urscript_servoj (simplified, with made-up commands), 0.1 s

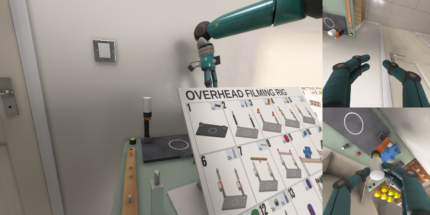R joints 88 108 -72 91 -78 99 -97, 366 -570 244, -17 -10 -98, 21 -98 7, 23, tips 0 -20 145, 12 19 146, -12 20 146. L joints 149 -11 96 49 103 108 64, 576 -2 532, 38 -18 -91, 42 91 0, 28, tips 0 23 145, 12 -22 147, -12 -22 147. Torso joints 451. Base. Head -46 11. Camera 171 -67 269, 69 -71 -18, -72 -70 0
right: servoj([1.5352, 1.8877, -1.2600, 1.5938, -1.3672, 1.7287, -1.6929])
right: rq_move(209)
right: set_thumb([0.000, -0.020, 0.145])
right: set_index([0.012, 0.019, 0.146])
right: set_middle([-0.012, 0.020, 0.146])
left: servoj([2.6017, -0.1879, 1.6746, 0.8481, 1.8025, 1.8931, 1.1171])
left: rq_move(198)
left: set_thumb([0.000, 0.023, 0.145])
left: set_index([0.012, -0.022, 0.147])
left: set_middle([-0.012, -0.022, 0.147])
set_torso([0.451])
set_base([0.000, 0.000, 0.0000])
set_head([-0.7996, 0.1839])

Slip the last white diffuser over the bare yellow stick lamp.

right: servoj([1.5261, 1.8879, -1.2646, 1.5990, -1.3671, 1.7138, -1.6909])
right: rq_move(239)
right: set_thumb([0.000, -0.011, 0.142])
right: set_index([0.012, 0.012, 0.144])
right: set_middle([-0.012, 0.013, 0.144])
left: rq_move(199)
set_base([0.000, 0.000, 0.0001])
set_head([-0.7977, 0.1852])
